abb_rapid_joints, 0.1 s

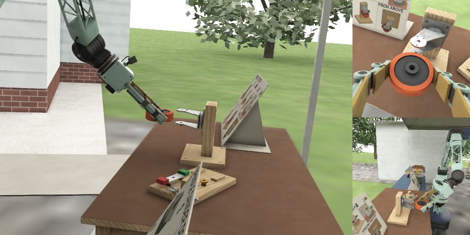R joints -36 42 100 106 -47 128, 879 323 139, 62 -42 -66, -56 -83 0, 98. Torso joints 31. Base. Camera -33 -762 450, 66 72 -22, 74 -66 7
MoveAbsJ [-36.0,42.3,100.2,106.2,-47.2,128.3], vmax, fine, tool0;
g_MoveTo 98.4;
Set_torso [31.0];
Set_base [0.0,0.0,0.0];

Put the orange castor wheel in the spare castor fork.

MoveAbsJ [-34.5,42.4,99.5,106.3,-45.9,127.1], vmax, fine, tool0;
g_MoveTo 88.4;
Set_base [0.0,0.1,0.0];
